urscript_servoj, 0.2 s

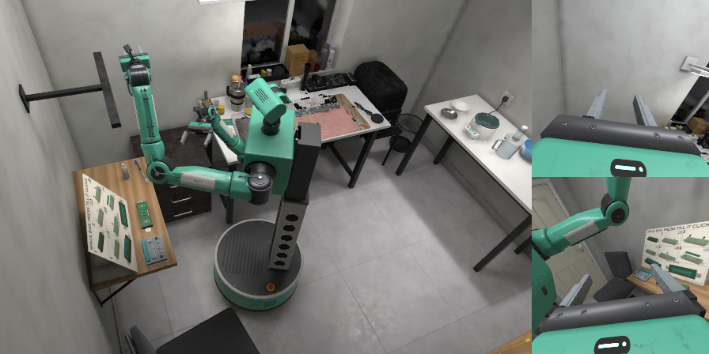R joints 10 9 0 137 -93 83 -22, 406 -67 1136, 13 99 -7, 97 -14 -18, 110. L joints 90 -1 -33 76 68 -57 3, 669 -153 1541, 42 -91 -5, -91 -42 5, 50. Torso joints 683. Base. Camera 95 1255 2459, -3 -66 -75, -99 -8 11
servoj([0.1684, 0.1526, 0.0002, 2.3950, -1.6145, 1.4484, -0.3793]) # right
rq_move(0) # right
servoj([1.5647, -0.0144, -0.5810, 1.3299, 1.1926, -0.9897, 0.0595]) # left
rq_move(140) # left
set_torso([0.683])
set_base([0.000, 0.000, 0.0000])

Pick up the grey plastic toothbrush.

servoj([1.5136, -0.0299, -0.6136, 1.3021, 1.2096, -1.0069, 0.0285]) # left
rq_move(147) # left
set_base([0.000, 0.000, 0.0002])
